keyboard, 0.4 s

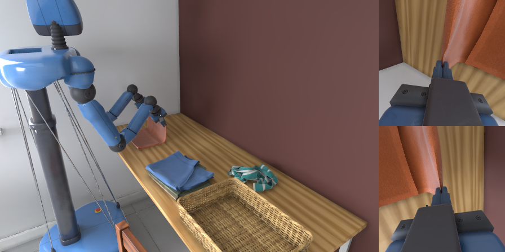R -172 672 1599, 28 85 45, 74 -49 46, 4. L -303 673 1816, 43 87 24, -74 49 -45, 6. Base. Camera 805, 0 39 92, 100 0 0

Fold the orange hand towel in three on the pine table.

R> a38 r8 s22 i3 l5 x3 L> a35 r8 s22 i3 l5
